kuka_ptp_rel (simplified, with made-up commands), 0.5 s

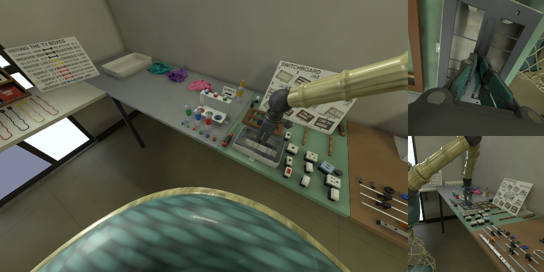R joints 132 28 37 122 -68 -49 -8, 607 -117 66, 0 0 -100, -97 24 0, 9. Torso joints 579. Base. Camera 122 23 602, 60 20 -77, 31 -95 0

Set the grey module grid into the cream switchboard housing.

PTP_REL {A1 -0.56, A2 -0.34, A3 -0.58, A4 -0.04, A5 -0.72, A6 0.86, A7 0.35}
GRIP(4.7)
